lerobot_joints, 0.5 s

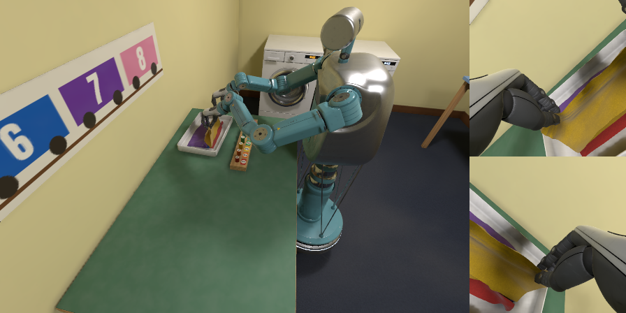R joints 57 16 -44 84 13 -74 42, 656 -132 127, 17 -1 -99, 98 -2 17, 0, tips 15 35 125, 21 49 125, 4 51 125. L joints 68 15 -64 81 19 -74 58, 644 62 128, 17 0 -99, -99 1 -17, 0, tips 15 -39 125, 23 -50 126, 5 -49 126. Torso joints 288. Base. Camera 285 1032 818, 17 -73 -66, -97 -23 1
{"right_j1.pos": 56.5, "right_j2.pos": 16.5, "right_j3.pos": -43.5, "right_j4.pos": 83.7, "right_j5.pos": 12.6, "right_j6.pos": -74.4, "right_j7.pos": 41.7, "right_grip.pos": 0, "right_thumb_x.pos": 15.0, "right_thumb_y.pos": 35.3, "right_thumb_z.pos": 124.7, "right_index_x.pos": 21.2, "right_index_y.pos": 48.8, "right_index_z.pos": 125.1, "right_middle_x.pos": 3.7, "right_middle_y.pos": 50.6, "right_middle_z.pos": 124.8, "left_j1.pos": 68.0, "left_j2.pos": 15.3, "left_j3.pos": -64.3, "left_j4.pos": 81.2, "left_j5.pos": 19.4, "left_j6.pos": -73.6, "left_j7.pos": 57.9, "left_grip.pos": 0, "left_thumb_x.pos": 15.0, "left_thumb_y.pos": -39.2, "left_thumb_z.pos": 125.3, "left_index_x.pos": 23.1, "left_index_y.pos": -49.9, "left_index_z.pos": 125.6, "left_middle_x.pos": 4.8, "left_middle_y.pos": -49.4, "left_middle_z.pos": 125.7, "t1.pos": 287.8, "forward.pos": 0.0, "left.pos": 0.0, "turn_left.pos": 0.0}

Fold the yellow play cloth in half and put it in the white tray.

{"right_j1.pos": 56.5, "right_j2.pos": 16.5, "right_j3.pos": -43.5, "right_j4.pos": 83.6, "right_j5.pos": 12.7, "right_j6.pos": -74.4, "right_j7.pos": 41.6, "right_grip.pos": 0, "right_thumb_x.pos": 15.9, "right_thumb_y.pos": 50.7, "right_thumb_z.pos": 119.7, "right_index_x.pos": 19.9, "right_index_y.pos": 40.6, "right_index_z.pos": 121.5, "right_middle_x.pos": 4.1, "right_middle_y.pos": 46.6, "right_middle_z.pos": 122.8, "left_j1.pos": 68.0, "left_j2.pos": 15.3, "left_j3.pos": -64.4, "left_j4.pos": 81.1, "left_j5.pos": 19.3, "left_j6.pos": -73.6, "left_j7.pos": 57.9, "left_grip.pos": 0, "left_thumb_x.pos": 16.7, "left_thumb_y.pos": -56.9, "left_thumb_z.pos": 118.9, "left_index_x.pos": 20.2, "left_index_y.pos": -38.7, "left_index_z.pos": 120.4, "left_middle_x.pos": 4.9, "left_middle_y.pos": -44.6, "left_middle_z.pos": 123.4, "t1.pos": 287.8, "forward.pos": -0.1, "left.pos": 0.2, "turn_left.pos": 0.0}
